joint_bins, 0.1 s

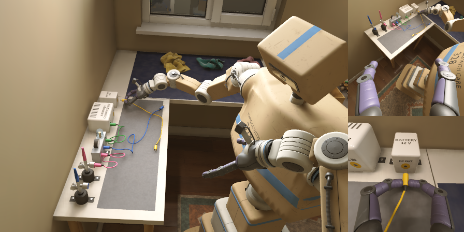R joints 11 39 43 59 -46 -25 111, 454 -705 31, 78 -23 -58, -29 -96 -1, 7, tips 0 -13 129, 0 11 130. L joints 109 41 -41 141 -78 26 -114, 269 87 388, 24 -66 -71, -85 -50 18, 126, tips 0 75 146, 0 -74 147. Torso joints 483. Base. Camera 566 548 945, -24 -74 -63, -96 26 6

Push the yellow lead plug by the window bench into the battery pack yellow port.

129 129 128 126 127 129 128 0 128 126 130 128 130 131 128 128 128 128 128 128 128 255 128 128 128 128 128 128 128 128 128 128
